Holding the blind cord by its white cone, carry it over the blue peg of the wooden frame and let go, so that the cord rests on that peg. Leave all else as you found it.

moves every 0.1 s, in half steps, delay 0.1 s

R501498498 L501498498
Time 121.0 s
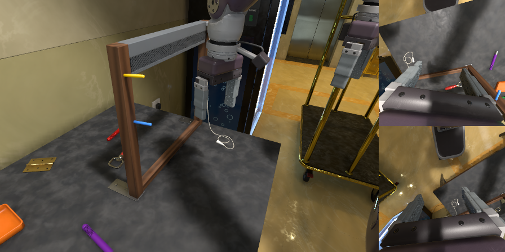C532 R597545377501600500424500435094e641454335 L518563370500600500424500435094e547474316

B500500494
B500500479
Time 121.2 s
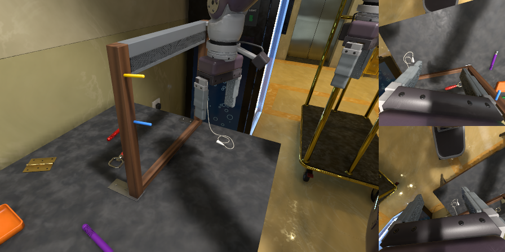C532 R597545377501600500424500435094e640454335 L518563370500600500424500435094e547474316

B500500461
B500500448
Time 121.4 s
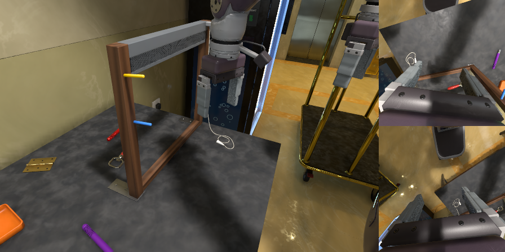C532 R600545377501600500421500438094e642454335 L521563374500600500421500438094e548474318

B500500443
B500500447
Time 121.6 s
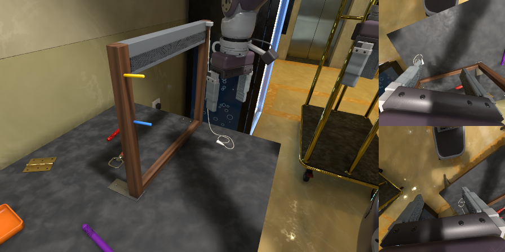C532 R607545378501600499417500445094e645454333 L528563381500600500417500445094e550474323

B500500459
B500500478
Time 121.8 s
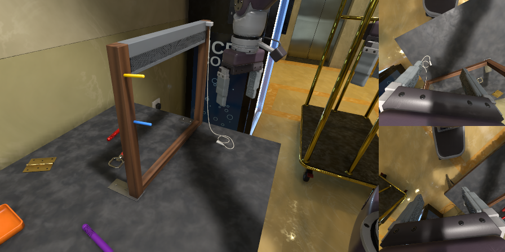C532 R614545379501600499413500451094e648454330 L536563388500600500413500451094e553474328

hold
hold
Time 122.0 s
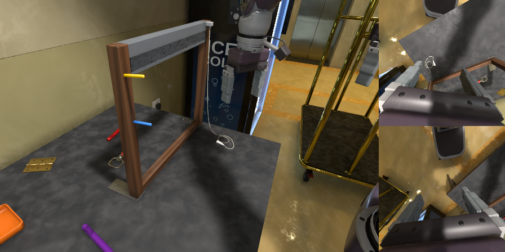C532 R616545379500600499412500453094e649454329 L538563390500600500412500453094e554474331

hold
hold
